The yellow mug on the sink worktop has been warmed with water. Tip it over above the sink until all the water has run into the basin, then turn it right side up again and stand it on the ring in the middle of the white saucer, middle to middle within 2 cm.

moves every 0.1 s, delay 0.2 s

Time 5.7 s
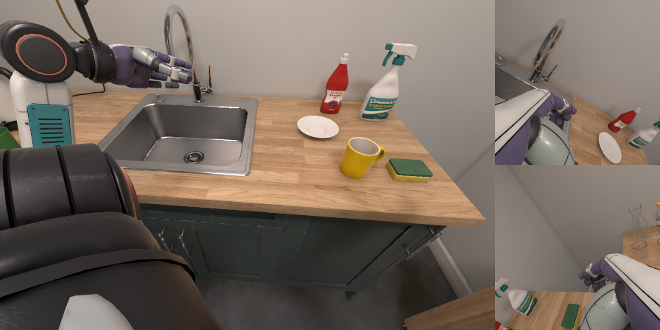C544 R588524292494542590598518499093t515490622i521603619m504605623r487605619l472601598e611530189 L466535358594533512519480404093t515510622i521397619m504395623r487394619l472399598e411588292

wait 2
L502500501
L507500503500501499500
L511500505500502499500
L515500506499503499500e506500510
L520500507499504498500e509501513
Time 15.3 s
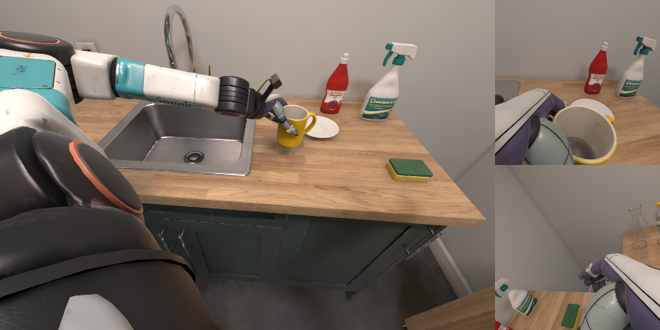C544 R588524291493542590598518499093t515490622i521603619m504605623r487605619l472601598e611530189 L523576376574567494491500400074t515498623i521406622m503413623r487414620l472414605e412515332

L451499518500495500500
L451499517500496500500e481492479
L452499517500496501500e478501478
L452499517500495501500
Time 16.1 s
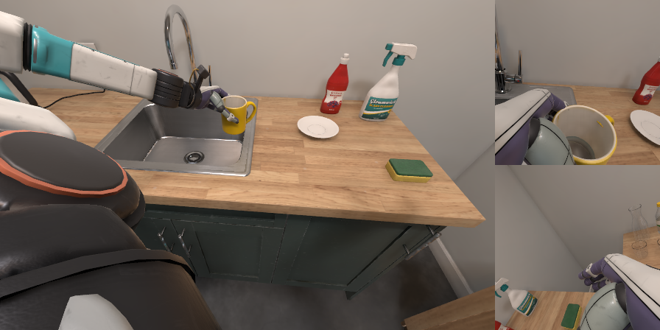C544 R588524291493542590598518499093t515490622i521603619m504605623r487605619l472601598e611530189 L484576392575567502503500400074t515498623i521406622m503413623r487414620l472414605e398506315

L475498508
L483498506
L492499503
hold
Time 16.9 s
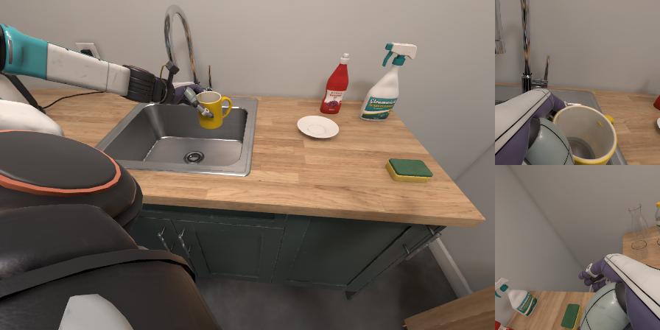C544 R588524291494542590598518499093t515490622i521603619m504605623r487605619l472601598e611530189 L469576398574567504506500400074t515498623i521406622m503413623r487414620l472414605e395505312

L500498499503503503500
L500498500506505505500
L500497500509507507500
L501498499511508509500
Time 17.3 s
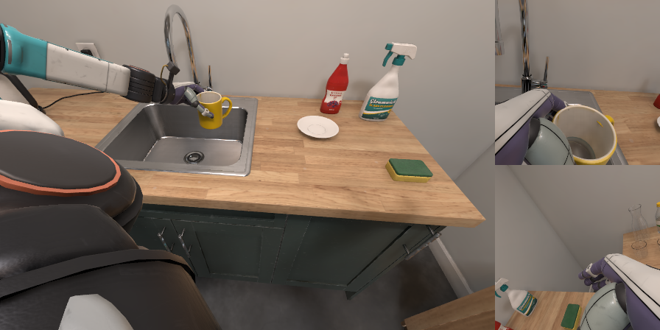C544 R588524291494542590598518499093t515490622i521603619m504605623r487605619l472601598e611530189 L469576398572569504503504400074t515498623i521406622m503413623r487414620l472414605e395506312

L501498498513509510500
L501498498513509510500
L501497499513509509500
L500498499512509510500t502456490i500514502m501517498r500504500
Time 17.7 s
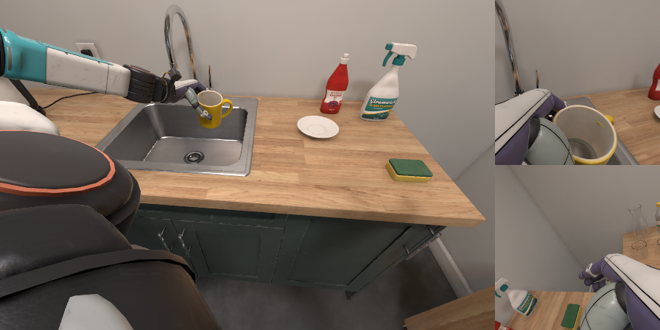C544 R587524291494542590598518499093t515490622i521603619m504605623r487605619l472601598e611530189 L469576398563577509488521403074t515498623i521406622m503413623r487414620l472414605e393509311

L501498499512508510500
L501498498513508510500
L501497498513508510500
L500498498513508511500
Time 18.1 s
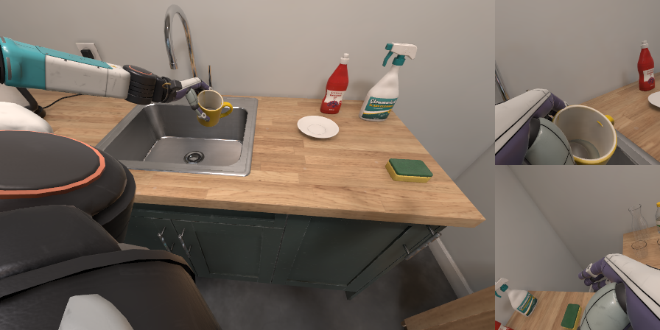C544 R587524291494542590598518499093t515490622i521603619m504605623r487605619l472601598e611530189 L469576398552584518470538413074t515498623i521406622m504413623r487414620l472414605e392512309

L501498498513508511500
L501499498513507510500
L501498498513507510500
L500498498513507511500
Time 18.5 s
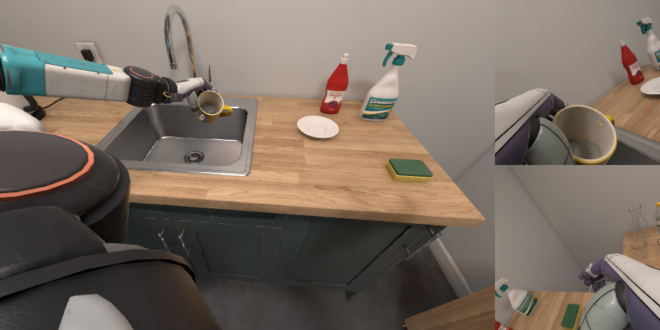C544 R588524291494542590598518499093t515490622i521603619m504605623r487605619l472601598e611530189 L469576398541586530453548426074t515498623i521406622m504413623r487414620l472414605e390515308

L500499498514507511500
L501499498514507510500
L501499498513506510500
L500499498513506511500
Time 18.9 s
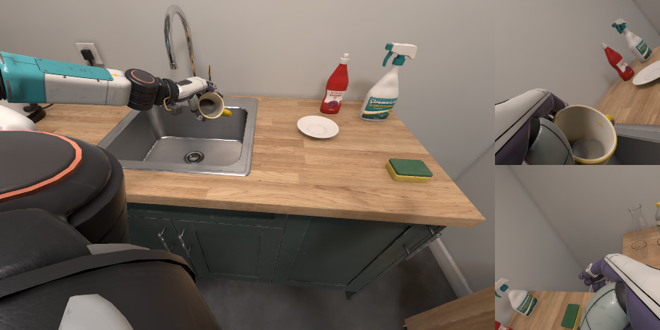C544 R588524291494542590598518499093t515490622i521603619m504605623r487605619l472601598e611530189 L469576398532585543439553441074t515498623i521406622m504413623r487414620l472414605e389519306

L501499497514506511500
L501499497514506511500t501456490i500513502
L501499498513505511500e500500500
L500500498513505511500
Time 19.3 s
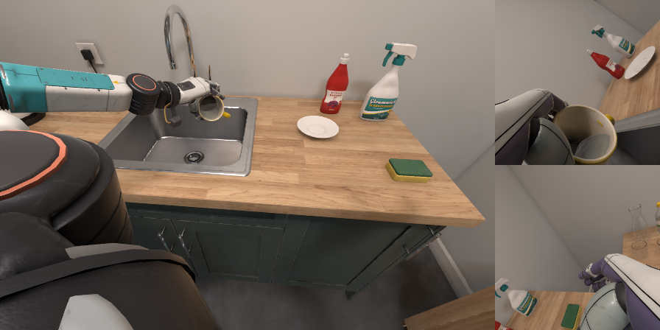C544 R588524291494542590598518499093t515490622i521603619m504605623r487605619l472601598e611530189 L470576397522578559424552460074t516498623i521406622m504413623r487414620l472414605e388522305

L501500498514505511500
L500500498514505512500
L500500498514505512500
L501500498514505511500
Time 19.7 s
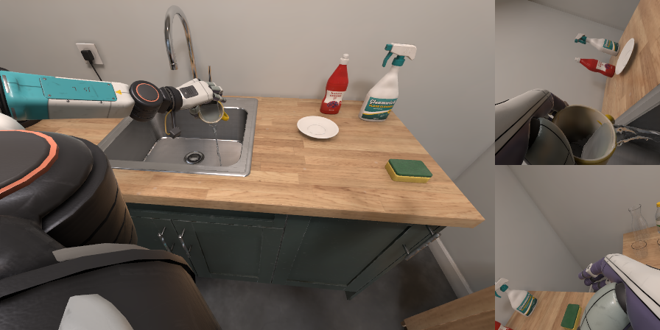C544 R588524291494542590598518499093t515490622i521603619m504605623r487605619l472601598e611530189 L470576398515567573414545477074t516498623i521406622m504413623r487414620l472414605e388524305

L501500498514504511500
L500501498513504511500e501496502
L500501498513504512500
L500500498514504511500
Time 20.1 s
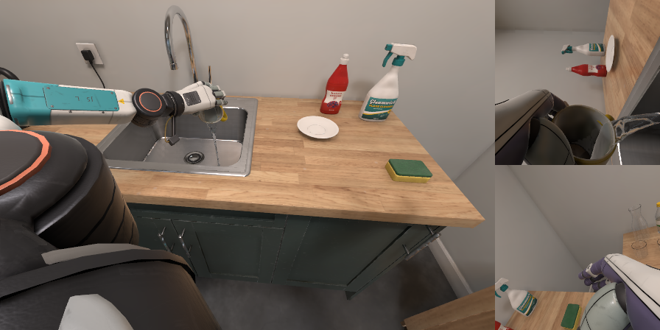C544 R588524291494542590598518499093t515490622i521603619m504605623r487605619l472601598e611530189 L470576397510554584407534490074t516498623i521406622m504413623r487414620l472414605e388524305

L500500498512503509500
L500500499509502507500t500456490i500512502
L500500499505501504500
hold
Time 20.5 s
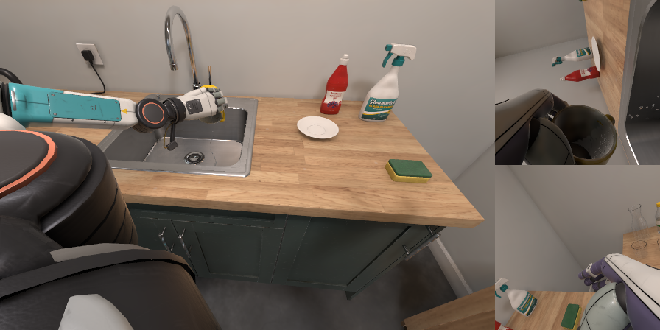C544 R588524292494542590598518499093t515490622i521603619m504605623r487605619l472601598e611530189 L470576397508538592402521500074t516498623i521406622m504413623r487414620l472414605e388524306

hold
hold
L500499500
L500499500498500499500
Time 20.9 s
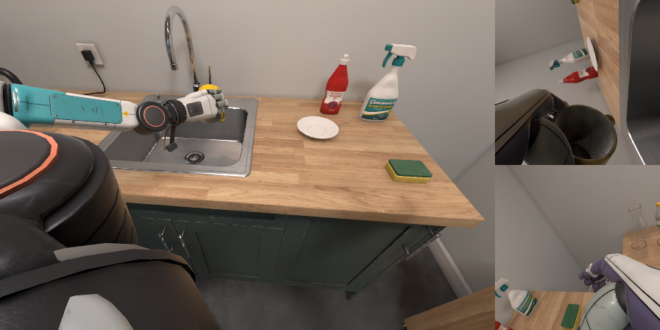C544 R588524292494542590598518499093t515490622i521603619m504605623r487605619l472601598e611530189 L470577397508536593402519501074t515498623i521406622m504413623r487414620l472414605e388524306

L500498500496499497500
L499497500493498494500
L499498500489497491500
L499497500487496489500
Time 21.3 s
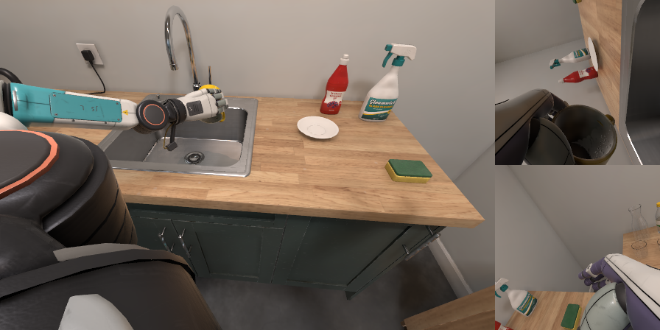C544 R588524292494542590598518499093t515490622i521603619m504605623r487605619l472601598e611530189 L470577397508542591403523498074t515498623i521406622m504413623r487414620l472414605e388524305

L500497500486496488500
L500497500486496488500
L500497501486496488500
L499497501486495488500
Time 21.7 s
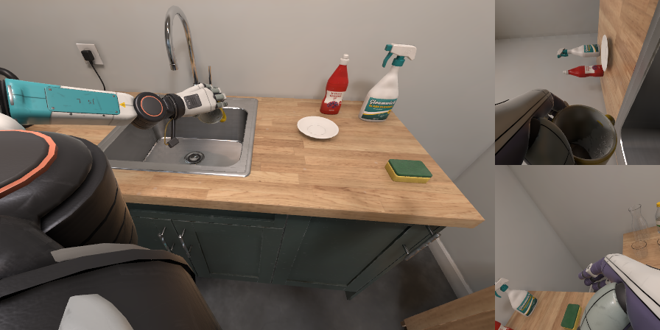C544 R588524292494542590598518499093t515490622i521603619m504605623r487605619l472601598e611530189 L470577397512559580409538486074t515498623i521406622m504413623r487414620l472414605e388524305

L499497501487495489500
L500497500487495489500
L500498500486495488500
L503498502486494488500
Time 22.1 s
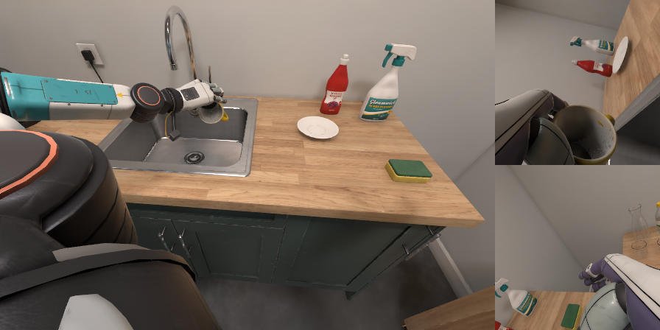C544 R588524292494542590598518499093t515490622i521603619m504605623r487605619l472601598e611530189 L470576398518572567418548470074t515498623i521406622m504413623r487414620l472414605e388523305

L510498503487494489500
L518498503487494489500
L527497504487494489500
L532497505487494489500
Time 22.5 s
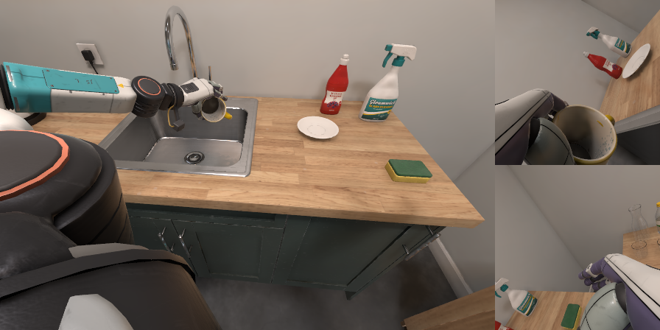C544 R588524292494542590598518499093t515490622i521603619m504605623r487605619l472601598e611530189 L474576398526581552431553451074t515498623i521406622m504413623r487414620l472414605e391519310

L536499506487494489500
L537499506487493489500
L537498506487493489500
L538498505487493489500
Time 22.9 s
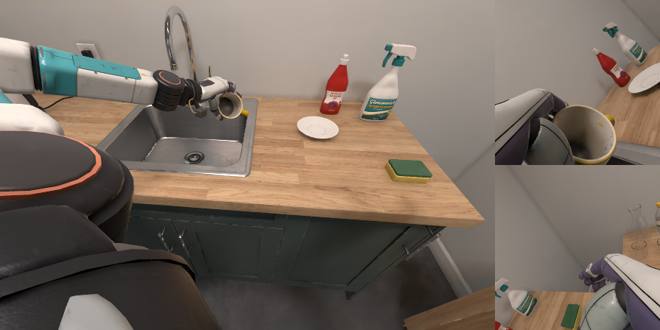C544 R588524292494542590598518499093t515490622i521603619m504605623r487605619l472601598e611530189 L488576400535585539443552436074t515498623i521406622m504413623r487414620l472414605e400516321

L538498505487492489500
L537498506487492489500
L537497506487492489500
L537498506487492489500
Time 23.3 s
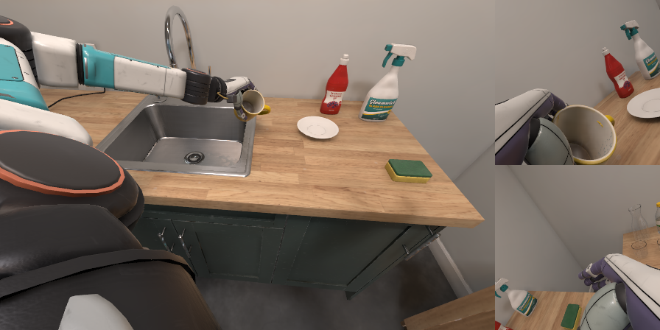C544 R588524292494542590598518499093t515490622i521603619m504605623r487605619l472601598e611530189 L506577402545586525460544420074t514498623i521406622m504413623r487414620l472414605e409521330

L537498505487492489500
L538498505488492490500e526532515
L538498505488491490500
L537500505487491489500
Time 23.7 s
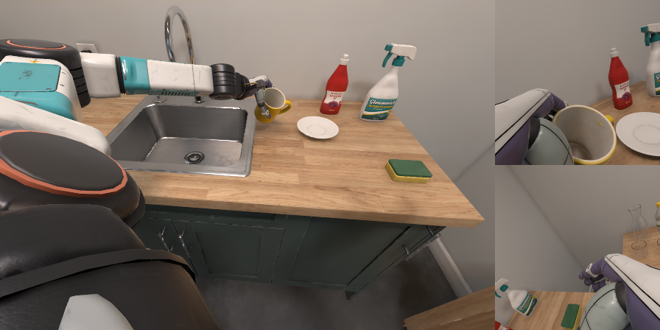C544 R588524291494542590598518499093t515490622i521603619m504605623r487605619l472601598e611530189 L523576404556582514477531408074t514498623i521406622m504412623r487414620l472414605e420534337

L537497506488491489500
L537500505488490490500
L538501505488490490500t503456490m500518498r501505501
L540505505490492492500
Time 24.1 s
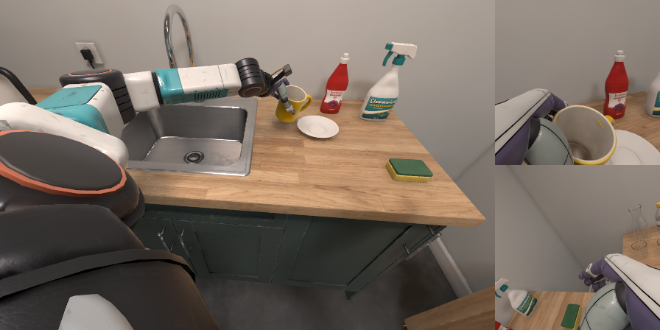C544 R587523291494542590598518499093t515490622i521603619m504605623r487605619l472601598e611530189 L540576406567574506493514401074t513498623i521406622m504412623r487414619l472414605e434546342

L545509505494495494500
L539513504497497497500t504456490r500503500
L524517502
L509514501
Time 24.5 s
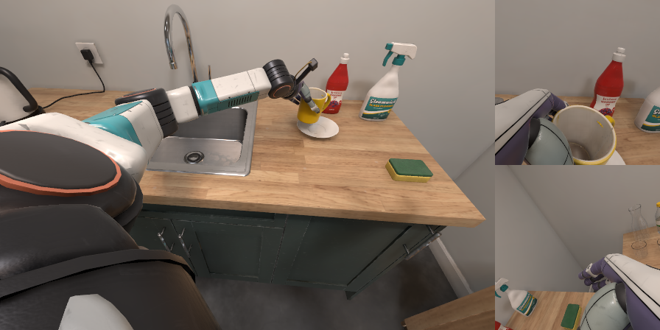C544 R587524291494542590598518499093t515490622i521603619m504605623r487605619l472601598e611530189 L561580408574567503505500400074t513498623i521406622m504412624r487413620l472414605e453555344

L502507500e503501500
hold
hold
Lt505456490
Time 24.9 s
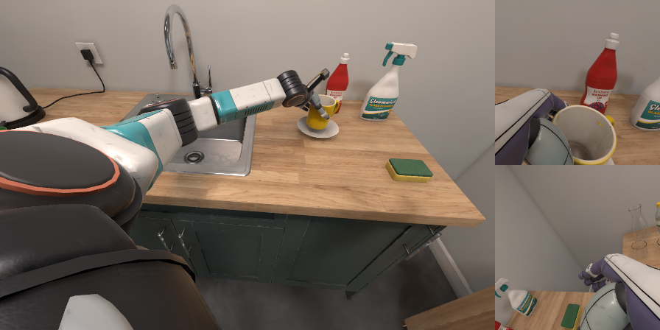C544 R587524291494542590598518499093t515490622i521603619m504605623r487605619l472601598e611530189 L564584408574567504505500400074t514498623i521406622m504412624r487413620l472414605e456557343

L499500500
L499502500
L500503500
L500504500
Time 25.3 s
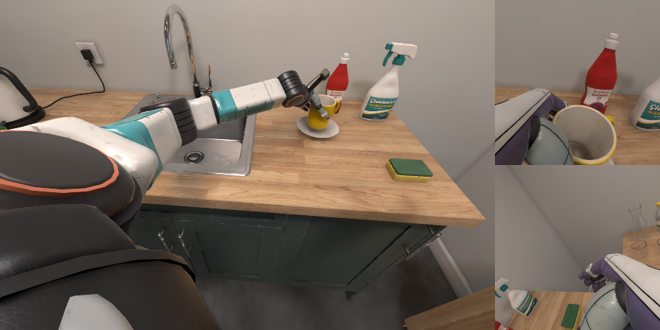C544 R587523291494542590598518499093t515490622i521603619m504605623r487605619l472601598e611530189 L563585409574567504505500400074t515498623i521406622m504412624r487414620l472414605e456557343

L500504500
L500504500
L500504501
L500504500
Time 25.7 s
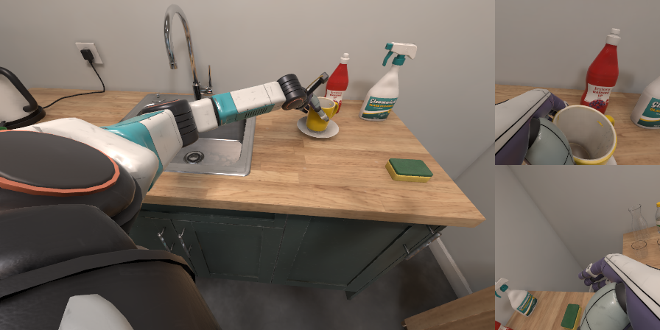C544 R587524291494542590598518499093t515490622i521603619m504605623r487605619l472601598e611530189 L564587409574567504505500400074t515498623i521406622m504412624r487414620l472414605e457558343

L500503500
L499503500
L499504499
L499506499
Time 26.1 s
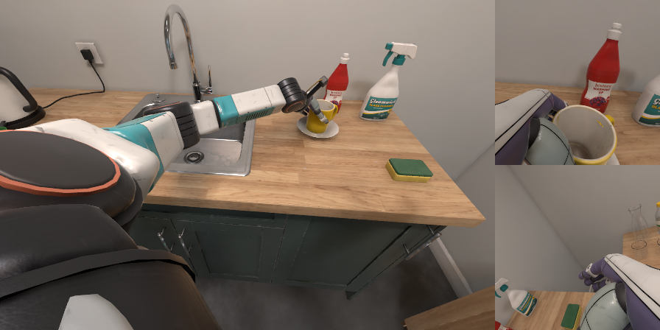C544 R587524291494542590598518499093t515490622i521603619m504605623r487605619l472601598e611530189 L564589409574567504505500400074t515498623i521406622m504413624r487414620l472414605e457559343

L500508499
L500499500500500500500
L501498499t499456490m500517498r500503500
hold
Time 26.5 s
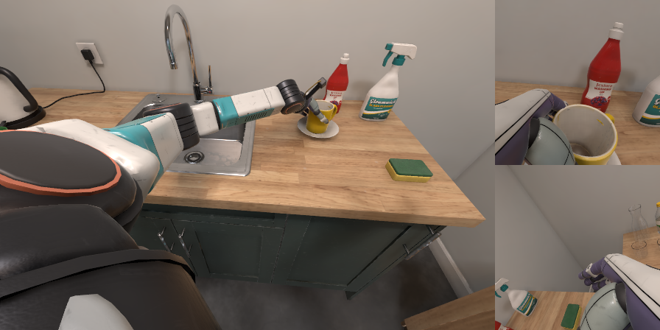C543 R587524291494542590598518499093t515490622i521603619m504605623r487605619l472601598e611530189 L564590409575567504505500400074t518498623i521405622m504413624r487415620l472414605e457559343

hold
Lt499456490r501503500
hold
Lt499464494i500510502m500514499r501502500
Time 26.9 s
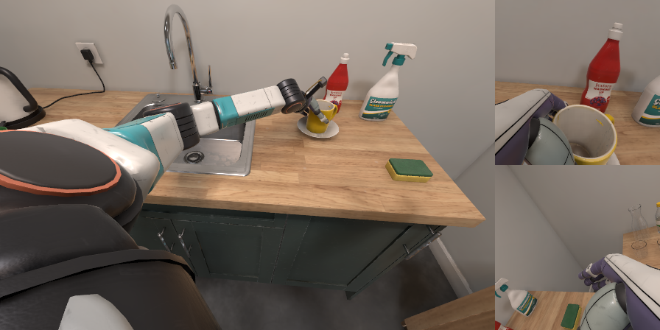C544 R587524291494542590598518499093t515490622i521603619m504605623r487605619l472601598e611530189 L564589409575567504505500400074t517498623i521405622m504413624r487414620l472414605e457559342

Lt500486500i500504501m500505500r500501500
Lt501500500i500499500m500499500r499500500
Lt501500500r500499500l500499500
Lt500499500i500499500m500499500
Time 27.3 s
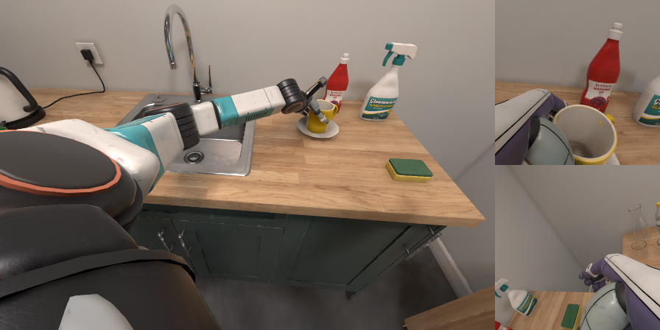C544 R587524291494542590598518499093t515490622i521603619m504605623r487605619l472601598e611530189 L564589409575567504505500400077t516500623i521404621m504412624r487414620l472414605e457559342

Lt500499500m500499500r500498500l500498499
Lt500501500i500498500m500497500r500497500l500497499
Lt499505499i500495498m500493499r500492500l500493497
Lt499507499i500492498m500490500r500489500l500492497
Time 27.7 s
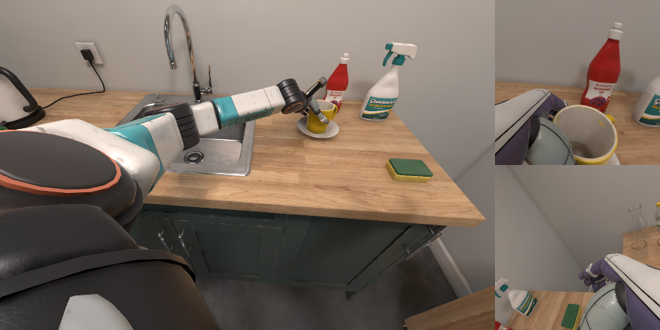C544 R587524291494542590598518499093t515490622i521603619m504605623r487605619l472601598e611530189 L564589409574567504505500400081t517502623i521402621m504410624r487412620l472412605e457559342

Lt499507499i501493497m500489499r500490500l500492497
Lt499505500i501497499m500491500r500489499l500492496
Li500501500l500494497
L499499500m500497500
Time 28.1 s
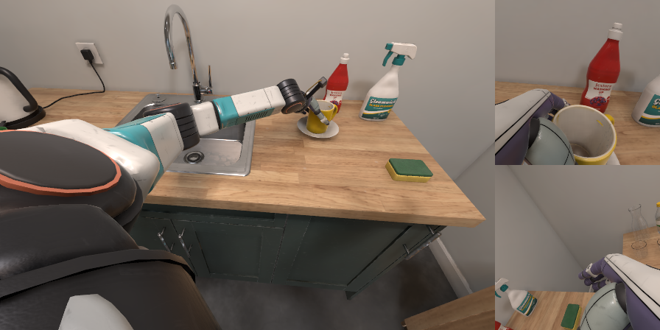C544 R587524291494542590598518499093t515490622i521603619m504605623r487605619l472601598e611530189 L564589409574567504505500400093t516509622i521395618m504399623r487400620l472403601e457559342

L494494500
L487487500t500499500
L478477501
L470468501
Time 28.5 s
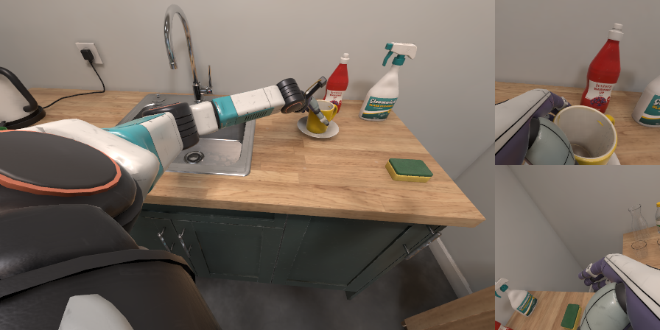C544 R587524291494542590598518499093t515490622i521603619m504605623r487605619l472601598e611530189 L561587409574567504505501400093t515511622i521396619m504395623r487394619l472399599e454558343

L466461501
L465458500
L467459500
L470462500
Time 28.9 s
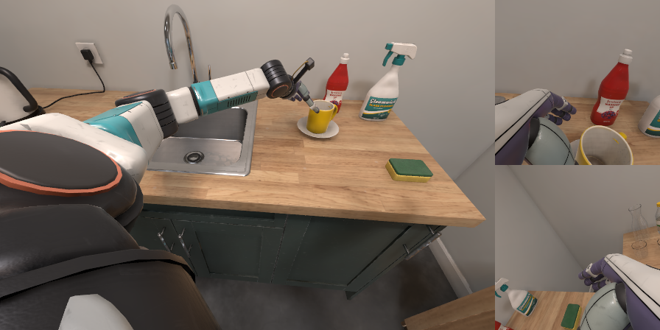C544 R587523291493542590598518499093t515490622i521603619m504605623r487605619l472601598e611530189 L549573410574567505505501400093t515510622i521396619m504395623r487394619l472399599e440548343

L477470499
L484479499
L492490500
L498496500
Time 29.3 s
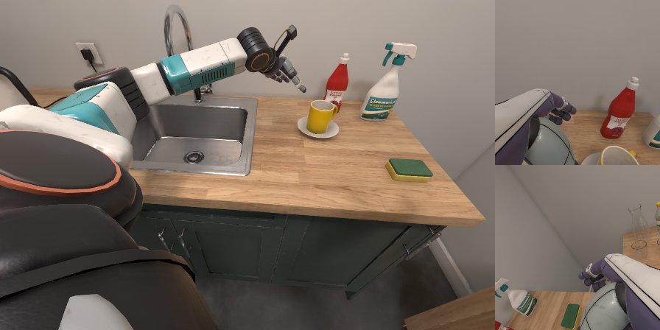C544 R588523291494542590598518499093t515490622i521603619m504605623r487605619l472601598e611530189 L536558410574567504505501400093t515510622i521396619m504395623r487394619l472399599e431540342

L500499500
hold
hold
hold
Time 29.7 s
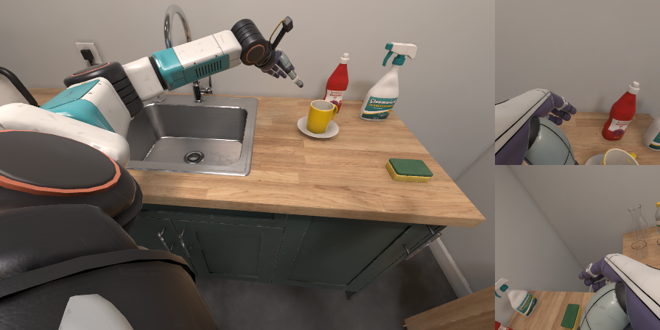C544 R587524291494542590598518499093t515490622i521603619m504605623r487605619l472601598e611530189 L536557410574567504505500400093t515510622i521396619m504395623r487394619l472399599e431540342

hold
hold
hold
hold
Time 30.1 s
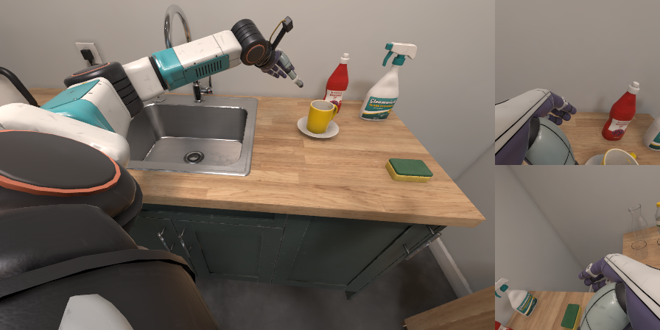C544 R587523291494542590598518499093t515490622i521603619m504605623r487605619l472601598e611530189 L536557410574567504505500400093t515510622i521396619m504395623r487394619l472399599e431540342

hold
hold
hold
hold
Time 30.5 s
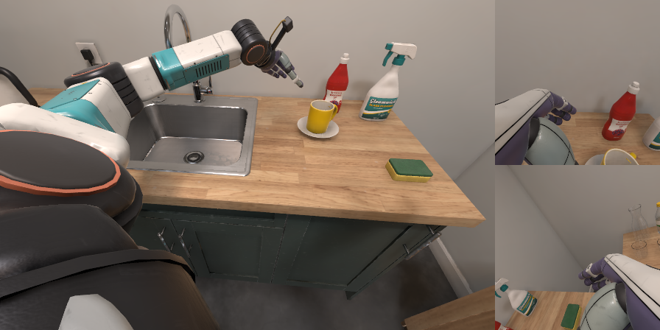C544 R587523291494542590598518499093t515490622i521603619m504605623r487605619l472601598e611530189 L536557410574567504505500400093t515510622i521396619m504395623r487394619l472399599e431540342

hold
hold
hold
hold
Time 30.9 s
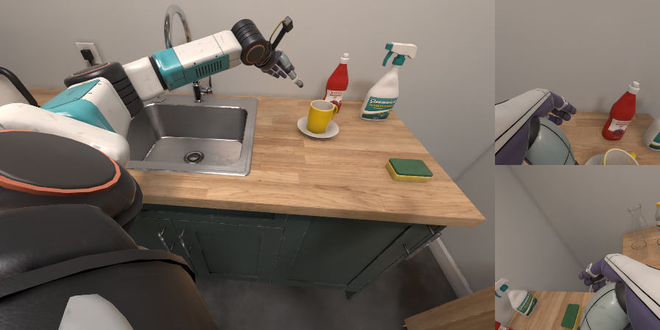C544 R587523291494542590598518499093t515490622i521603619m504605623r487605619l472601598e611530189 L536557410574567504505500400093t515510622i521396619m504395623r487394619l472399599e431540342

done
